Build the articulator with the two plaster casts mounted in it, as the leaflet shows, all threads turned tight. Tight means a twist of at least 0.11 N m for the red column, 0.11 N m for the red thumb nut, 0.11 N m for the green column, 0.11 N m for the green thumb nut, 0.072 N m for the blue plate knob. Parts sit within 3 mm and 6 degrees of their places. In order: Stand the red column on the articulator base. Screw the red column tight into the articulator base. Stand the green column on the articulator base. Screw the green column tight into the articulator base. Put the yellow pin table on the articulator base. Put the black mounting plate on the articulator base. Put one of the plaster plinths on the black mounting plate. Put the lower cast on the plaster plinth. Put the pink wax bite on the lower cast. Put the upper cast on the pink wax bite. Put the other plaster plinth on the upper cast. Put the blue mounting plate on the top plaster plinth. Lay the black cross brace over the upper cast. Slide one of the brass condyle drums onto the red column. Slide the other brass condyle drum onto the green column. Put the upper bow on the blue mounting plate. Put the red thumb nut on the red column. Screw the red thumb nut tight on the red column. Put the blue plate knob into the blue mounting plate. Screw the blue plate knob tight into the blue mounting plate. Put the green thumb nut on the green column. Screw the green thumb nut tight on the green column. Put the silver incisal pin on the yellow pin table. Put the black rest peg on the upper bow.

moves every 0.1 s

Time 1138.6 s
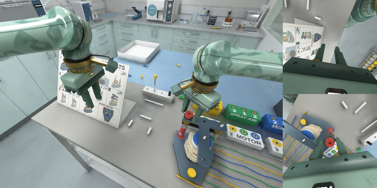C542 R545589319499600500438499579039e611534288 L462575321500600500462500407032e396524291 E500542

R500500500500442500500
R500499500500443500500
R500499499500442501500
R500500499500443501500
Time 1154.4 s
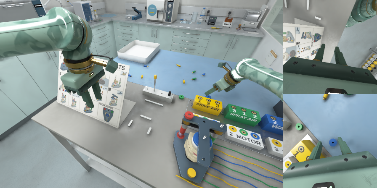C542 R601617382474590535582501557052e605553292 L462575321500600500462500407032e396524291 E500542

R499502501501500500500
hold
hold
hold
R502504500
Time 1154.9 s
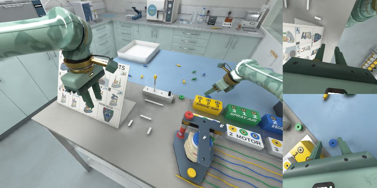C542 R601617382474590536582501557052e605554292 L462575321500600500462500407032e396524291 E500542

R505510501500500499500
R504517501
R502520501
R501516500
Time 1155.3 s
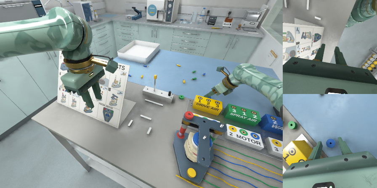C542 R602624383475590536582500558052e600558295 L462575321500600500462500407032e396524291 E500542

R500510500
R500504500
hold
hold
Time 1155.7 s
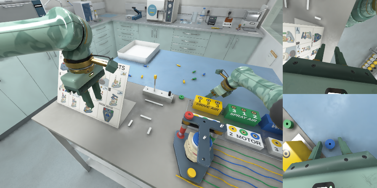C542 R603626383475590536582500558052e597560296 L462575321500600500462500407032e396524291 E500542

R500500499500500500472
hold
hold
hold
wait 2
